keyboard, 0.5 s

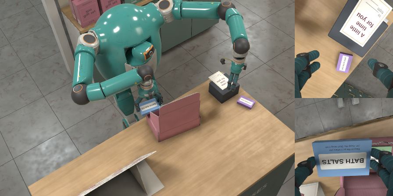R -94 1324 1034, -1 100 0, 92 1 39, 94, tips 0 -58 146, 12 54 147, -12 53 147. L 337 1307 1150, -1 100 1, 43 0 90, 88, tips 0 53 145, 12 -52 147, -12 -52 147. Base. Camera 1459, -6 77 63, 100 8 0

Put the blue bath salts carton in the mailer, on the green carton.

R> d69 f5 w7 q1 x15 L> d50 f42 s14 e9 x1
